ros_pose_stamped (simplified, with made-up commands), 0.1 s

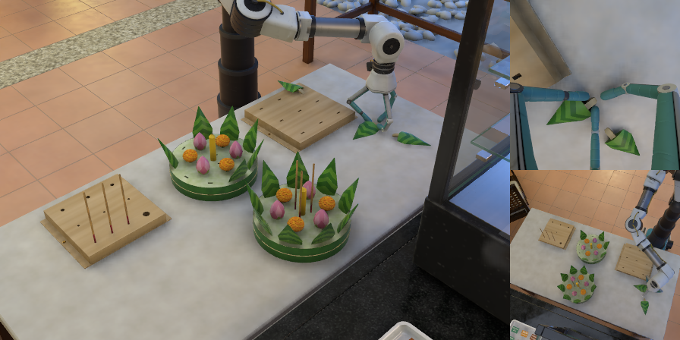R 622 5 -21, 0 0 -100, 83 56 0, 23, tips 0 -18 167, 16 9 167, -15 9 167. Base. Camera 1557 -1275 1056, -59 51 -62, 66 75 -1
pose: {position: {x: 0.6216, y: 0.0053, z: -0.0206}, orientation: {x: 0.468, y: 0.884, z: -0.001, w: 0.000}}
gripper: {position: 0.0227}
thumb: {thumb_x: 0.0000, thumb_y: -0.0176, thumb_z: 0.1672}
index: {index_x: 0.0156, index_y: 0.0086, index_z: 0.1671}
middle: {middle_x: -0.0154, middle_y: 0.0091, middle_z: 0.1674}
base: {forward: 0.0000, left: 0.0000, turn_left: 0.000}

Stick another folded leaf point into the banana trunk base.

pose: {position: {x: 0.6217, y: 0.0051, z: -0.0213}, orientation: {x: 0.468, y: 0.884, z: -0.001, w: 0.000}}
gripper: {position: 0.0133}
thumb: {thumb_x: 0.0000, thumb_y: -0.0126, thumb_z: 0.1672}
index: {index_x: 0.0121, index_y: 0.0071, index_z: 0.1671}
middle: {middle_x: -0.0119, middle_y: 0.0067, middle_z: 0.1674}
base: {forward: -0.0001, left: 0.0000, turn_left: 0.000}
